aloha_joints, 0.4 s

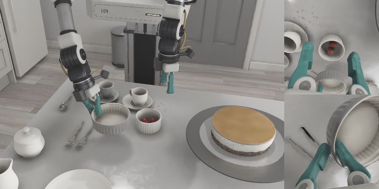R joints 6 73 24 75 -6 27 22, 548 -23 84, 10 35 -93, 27 89 36, 6. L joints 12 43 11 113 -18 25 -51, 432 191 153, 1 0 -100, 89 45 0, 60. Torso joints 772. Camera 1323 303 676, -83 -18 -53, -22 98 1
[0.214, 0.751, 0.196, 1.976, -0.312, 0.436, -0.889, 0.84, 0.099, 1.280, 0.421, 1.303, -0.107, 0.476, 0.387, 0.08, 0.772]

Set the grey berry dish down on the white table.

[0.214, 0.751, 0.196, 1.974, -0.311, 0.441, -0.889, 0.84, -0.064, 1.268, 0.295, 1.283, 0.003, 0.349, 0.708, 0.00, 0.772]
